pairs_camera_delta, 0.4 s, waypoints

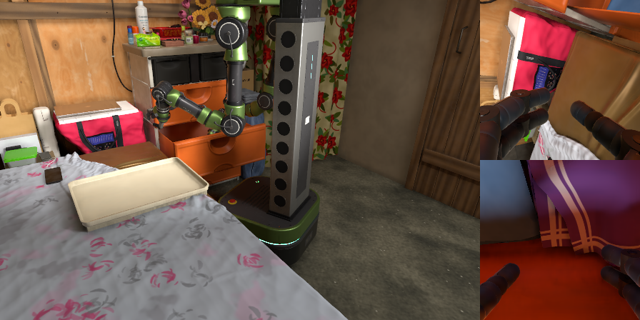R -147 -44 2033, 8 99 8, 86 -11 50, 81, tips 0 -49 145, 12 49 147, -12 48 147. L -434 -196 1649, -55 20 81, 45 89 9, 20, tips 0 19 146, 12 -18 146, -12 -18 146. Base. Camera 1192, 0 -91 -41

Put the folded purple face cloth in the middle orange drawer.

R: position x=+1 y=+2 z=+4 rotation rx=+2.5 ry=+0.0 rz=-1.9 grip=-37 thumb thumb_x=+0 thumb_y=+21 thumb_z=+0 index index_x=+0 index_y=-20 index_z=+0 middle middle_x=+0 middle_y=-20 middle_z=+0 | L: position x=+0 y=+0 z=+0 rotation rx=+0.2 ry=+0.2 rz=-0.6 grip=+1 thumb thumb_x=+0 thumb_y=+0 thumb_z=+0 index index_x=+0 index_y=+0 index_z=+0 middle middle_x=+0 middle_y=+0 middle_z=+0 | base forward=+0 left=+0 turn_left=+0.0
